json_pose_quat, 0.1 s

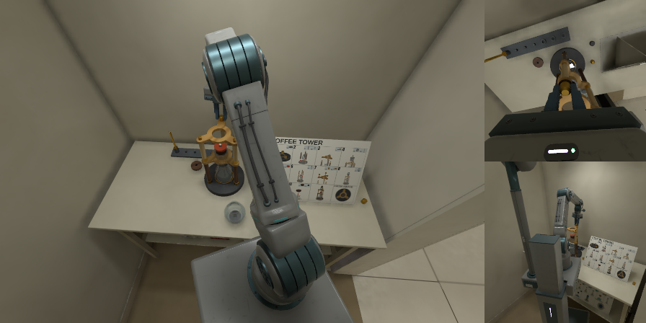R 625 -8 339, -12 8 -99, -55 -84 0, 21. Base. Head -19 52. Camera -6 125 861, 58 -21 -79, -33 -94 0
{"arm": {"position": [0.625, -0.008, 0.339], "rotation": [0.020, -0.956, 0.285, 0.071], "gripper": 0.021}, "base": [0.000, 0.000, 0.000], "head": [-0.338, 0.903]}

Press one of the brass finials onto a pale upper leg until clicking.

{"arm": {"position": [0.625, -0.008, 0.331], "rotation": [0.019, -0.956, 0.285, 0.072], "gripper": 0.000}}
